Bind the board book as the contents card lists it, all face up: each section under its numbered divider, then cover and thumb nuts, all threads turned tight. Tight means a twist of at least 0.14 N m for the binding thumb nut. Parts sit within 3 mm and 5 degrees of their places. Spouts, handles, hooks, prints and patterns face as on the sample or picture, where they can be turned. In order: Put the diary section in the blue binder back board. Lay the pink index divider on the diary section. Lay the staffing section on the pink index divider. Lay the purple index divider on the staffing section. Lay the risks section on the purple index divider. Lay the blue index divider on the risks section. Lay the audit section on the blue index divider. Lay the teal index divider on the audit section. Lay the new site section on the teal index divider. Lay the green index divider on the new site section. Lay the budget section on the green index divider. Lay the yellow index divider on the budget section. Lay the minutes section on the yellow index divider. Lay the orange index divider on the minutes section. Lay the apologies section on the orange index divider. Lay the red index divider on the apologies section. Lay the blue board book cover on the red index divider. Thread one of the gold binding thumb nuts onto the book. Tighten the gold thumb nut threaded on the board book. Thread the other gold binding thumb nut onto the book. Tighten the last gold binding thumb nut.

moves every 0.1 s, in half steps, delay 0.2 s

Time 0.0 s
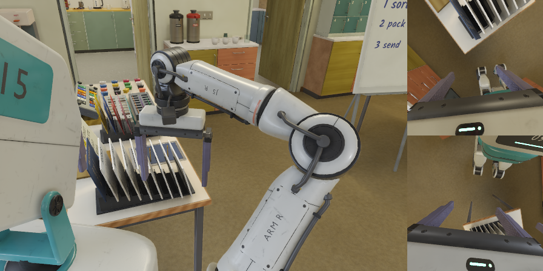C529 R483600380500600500401500513128e540548334 L404609403500600500599500488128e343555362

hold
R500496500 L500496500
R500484500e500484500 L500484500e500484500
R500470500e500468500 L500470500e500468500
R500458500e500460500 L500458500e500460500
R500450500e498458500 L500450500e502458500
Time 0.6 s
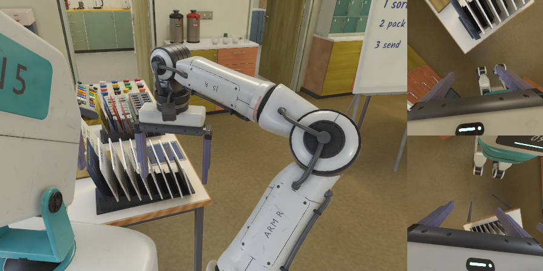C529 R483598380500600500401500513128e540547334 L404606403500600500599500488128e343554362

R500452500e498458500 L500452500e502458500
R500458500e500460500 L500458500e500460500
R500462500e500460500 L500462500e500460500
R500460500e500460500 L500460500e500460500
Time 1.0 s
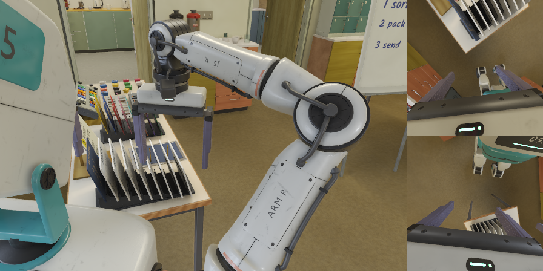C529 R484588380500600500401500513128e540537333 L404597403500600500599500488128e343545362

R500462500e500460500 L500460500e500460500
R500462500e500460500 L500462500e500460500
R500462500e500460500 L500462500e500460500
R500460500e500460500 L500460500e500460500
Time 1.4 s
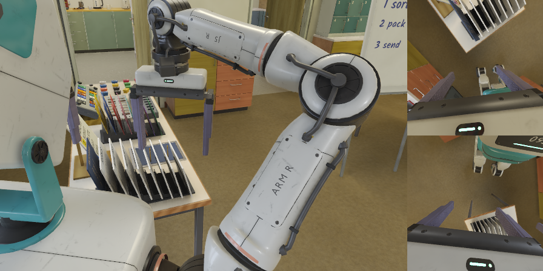C529 R484578380500600500401500513128e540528333 L404587403500600500599500488128e343536362

R500466500e502462500 L500466500e498462500
R500478500e504468500 L500480500e496468502
L500494500
R500500500
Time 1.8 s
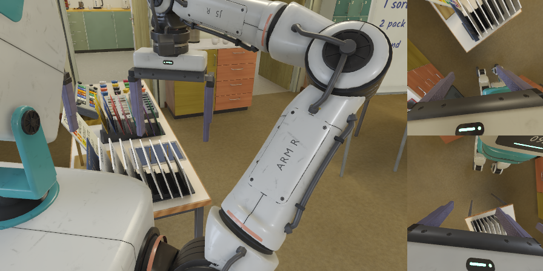C529 R484571380500600500401500513128e540520333 L404580403500600500599500488128e343527362

hold
hold
hold
B500500499
B503500494
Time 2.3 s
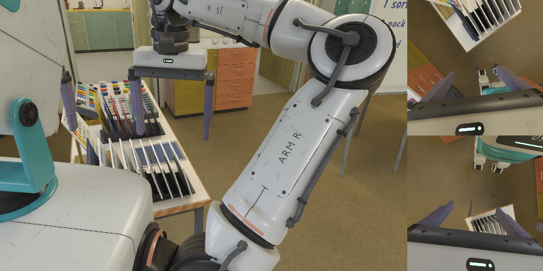C529 R484570380500600500401500513128e541518334 L404579403500600500599500488128e343525362

B506500485
B510500476
B514500467
R502500500 L502500500 B518499459
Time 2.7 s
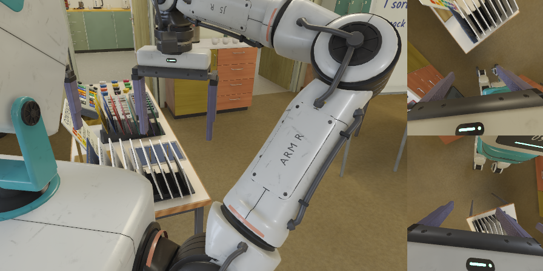C529 R485570380500600500401500515128e541518333 L407579405500600500599500485128e344525365

B521499451
B523499444
R502500500 B525498438
L502500500 B528498432
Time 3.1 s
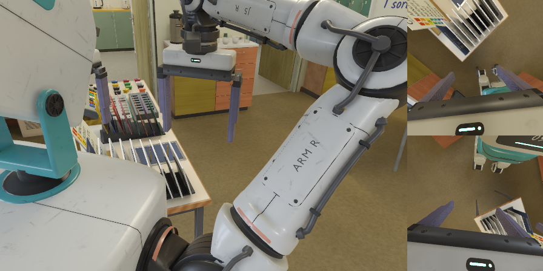C529 R499570381500600500404500529128e546518327 L424579417500600500596500471128e355525384

B530498428
B531498425
B532498423
B533498421
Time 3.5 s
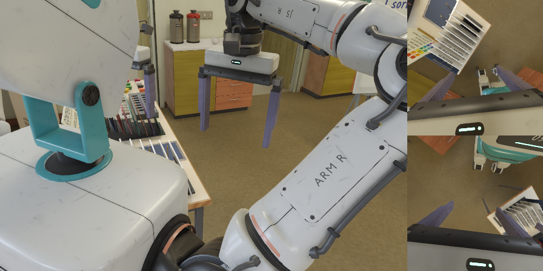C529 R518570379500600500413500549128e553518316 L453579430500600500587500451128e377525412

B533497421
B532497422
B532498424
B530498427
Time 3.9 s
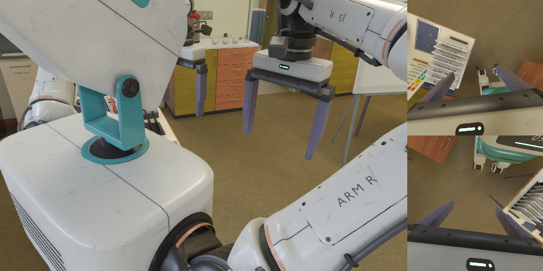C529 R539570372500600500427500569128e557518302 L489579437500600500573500431128e410525437

B528498431
B526498436
B524499442
B522499449
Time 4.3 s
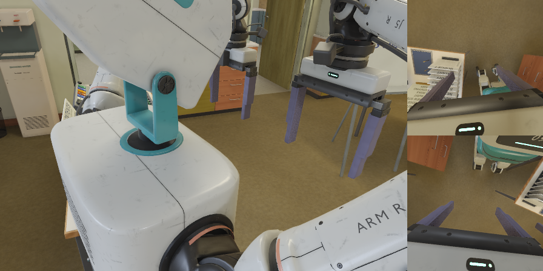C529 R556570360500600500444500583128e558518288 L521579435500600500556500417128e446525453

B519499456
B515500464
L498498500 B511500473
B507500482
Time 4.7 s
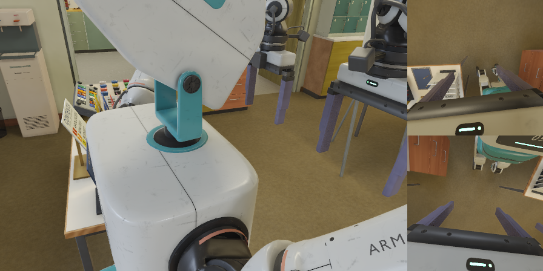C529 R565570352500600500457500590128e557518278 L541579430500600500544500410128e474525460

R498500502 L498498502 B503500491
L498500502 B503500499
B508500505
B517500510
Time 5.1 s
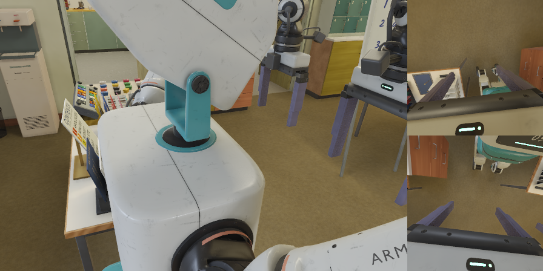C529 R569570348500600500462500593128e556518275 L550579428500600500538500408128e484525461

B525500514
B533501517
R502500502 B540501521
B547501525
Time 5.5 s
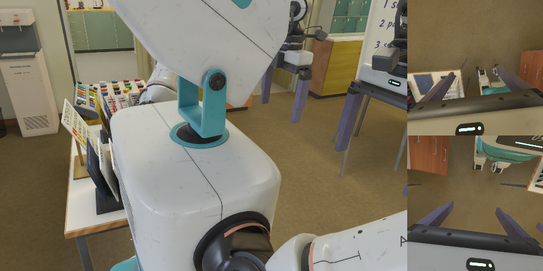C529 R576570354500600500459500591128e564518280 L554579433500600500541500409128e486525464

B552501528
B557502531
L500500502 B561502533
B565502535
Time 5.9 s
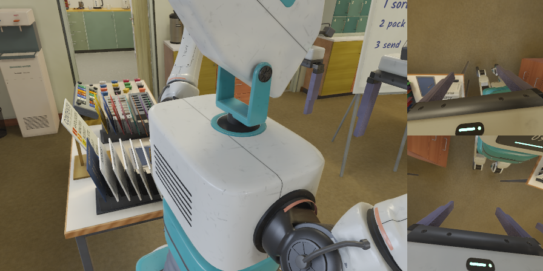C529 R595570371500600500452500588128e587518295 L567579449500600500548500413128e496525473

B567502536
B568502537
R500500502 B568502537
B567503536
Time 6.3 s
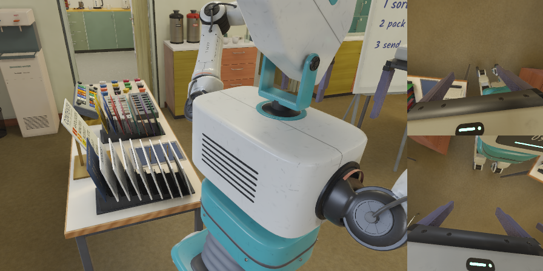C529 R615570394500600500444500583128e618518320 L579579468500600500557500418128e508525487

B565503535
B563502534
B560501533
B555501530
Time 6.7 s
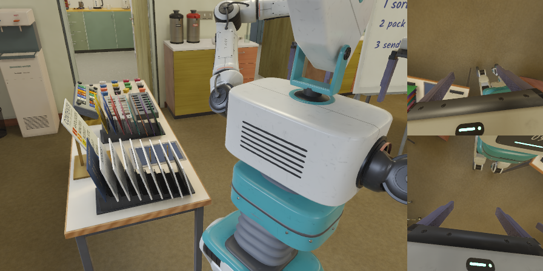C529 R638570426500600500434500575128e647518350 L593579495500600500567500425128e519525503

B549502527
B543501524
B537501520
B530500516
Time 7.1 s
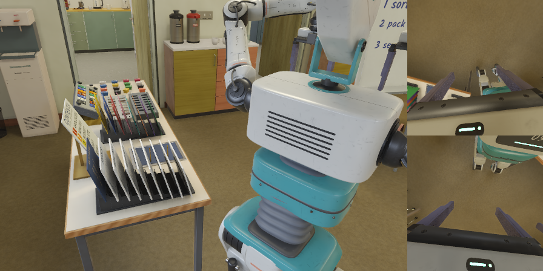C529 R651570448500600500428500569128e669518377 L601579513500600500573500431128e526525517

R500500496 L500500498 B522500512
B513500507
B505500503
hold
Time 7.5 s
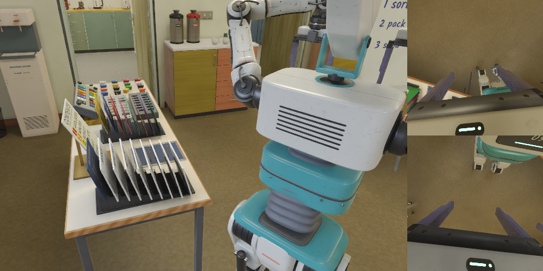C529 R659570464500600500424500565128e680518392 L604579526500600500576500435128e530525525

hold
hold
hold
hold
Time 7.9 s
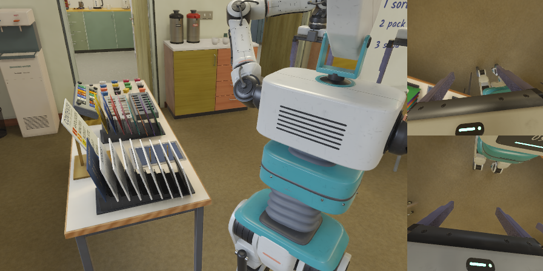C529 R658570464500600500424500565128e681518394 L604579526500600500576500435128e530525525

B502500503
B505500509
B508500516
B512500522
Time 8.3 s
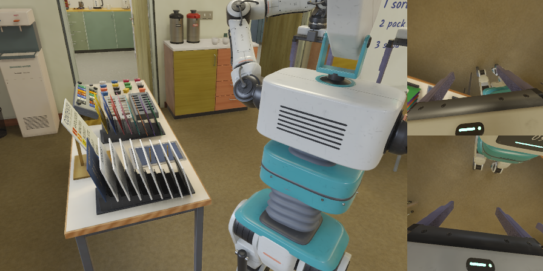C529 R658570464500600500424500564128e681518394 L604579526500600500577500436128e530525525

B516500528
R500500502 B520501535
B523501541
L498502502 B526501547
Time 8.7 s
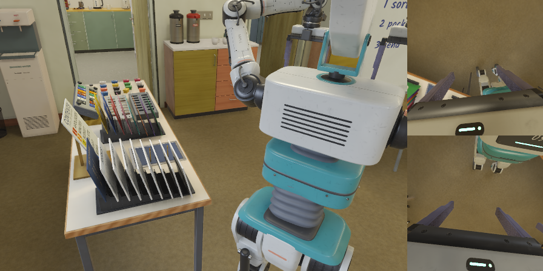C529 R659570475500600500419500558128e686518405 L599579533500600500581500442128e527525526

B529501552
B531502557
L500500502 B534502562
R498500502 L498500502 B536502566
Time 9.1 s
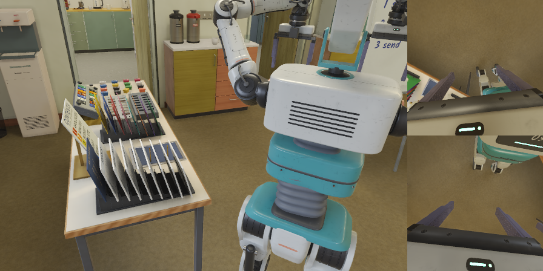C529 R657570494500600500412500547128e693518430 L591579543500600500588500453128e518525527

B538503570
B540503573
B542503576
B543503578
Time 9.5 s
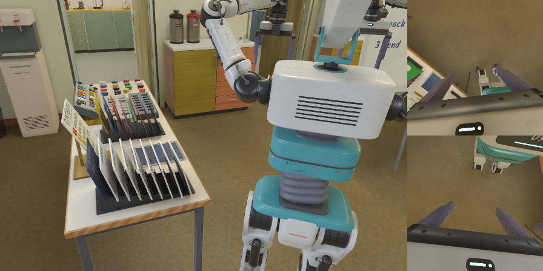C529 R647570526500600500403500525128e698518467 L571579559500600500597500475128e507525526

B544503580
L498500500 B545503581
B545503582
B545504582
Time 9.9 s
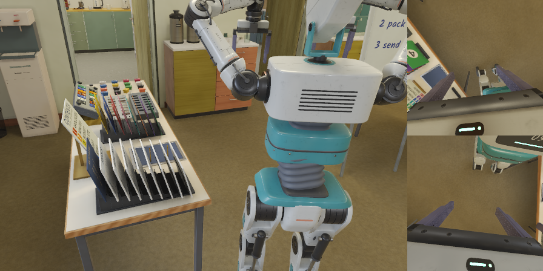C529 R632570553500600500400500504128e693518511 L551579569500600500600500496128e493525522

B545504581
B544503580
B543503579
B542503577
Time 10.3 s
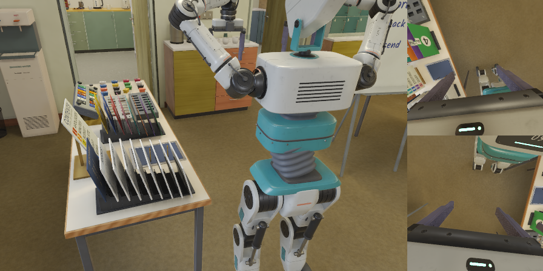C529 R604570583500600500403500476128e677518555 L522579575500600500597500525128e481525515

B541503574
B539503571
B537502568
B535502564
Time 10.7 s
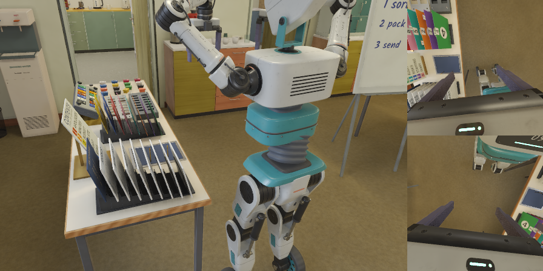C529 R575570600500600500411500453128e652518591 L497579573500600500588500547128e471525505

B533502559
B530502554
B527501548
B523501543
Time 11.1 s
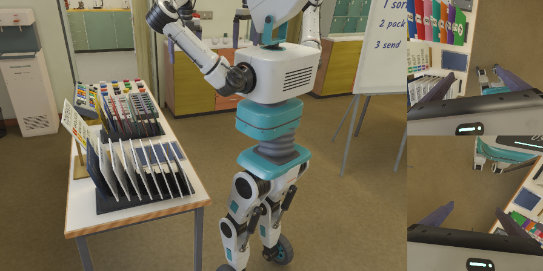C529 R549570609500600500422500437128e625518616 L478579568500600500578500563128e465525496

L502498500 B520500538
B517500532
R502500500 L502500500 B514500525
B510500518
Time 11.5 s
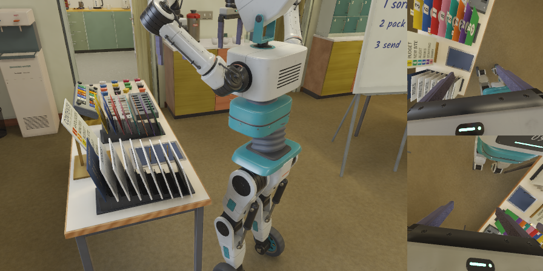C529 R531570612500600500431500428128e604518629 L465579562500600500569500573128e462525489

L502500502 B507500511
B503500505
R502500500
hold
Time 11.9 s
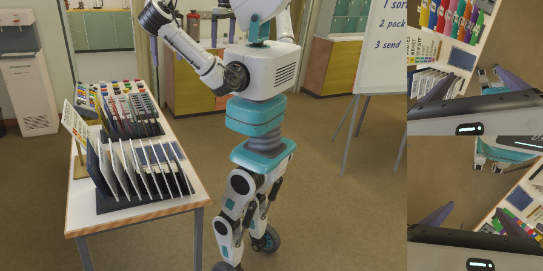C529 R524570613500600500435500424128e594518635 L461579560500600500565500576128e461525486

hold
hold
hold
B503500506
B510500519
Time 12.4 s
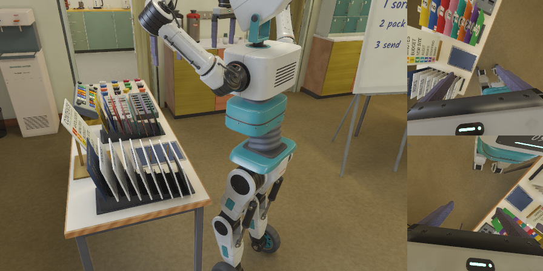C529 R524570613500600500435500424128e594518635 L461579560500600500565500576128e461525486

B518501535
R494502501 B525501549
L496502498 B530501559
B533502565
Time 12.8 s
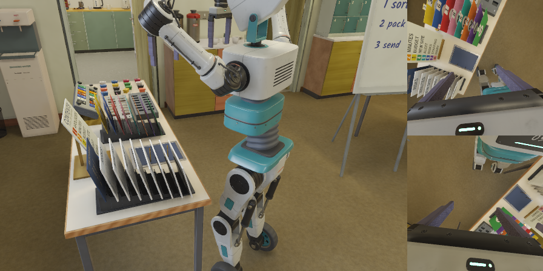C529 R519570613500600500438500422128e585518639 L459578557500600500562500578128e461525482

B534502568
R498500498 B533502567
B531502561
B526502552
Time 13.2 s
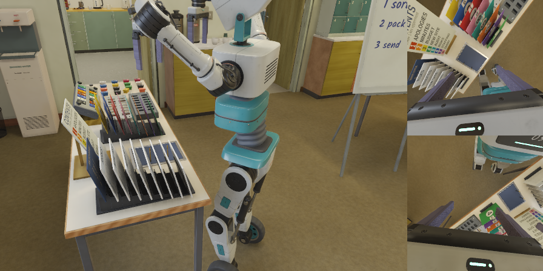C529 R489570610500600500456500410128e552518648 L442579542500600500544500590128e461525470

B520501541
L502498500 B513500527
B506500512
R504500502 L502500504 B502500508
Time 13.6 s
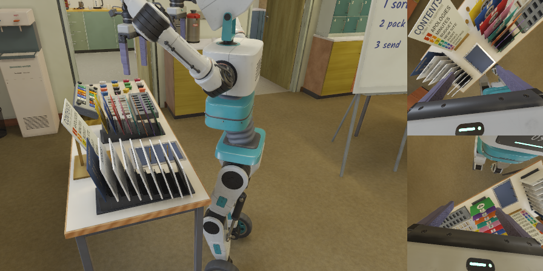C529 R467570602500600500471500404128e523518651 L432579528500600500529500596128e463525460

R504498502 L502500502 B503500517
L500500498 B507500531
R496500498 B512501545
R496502498 B515501556
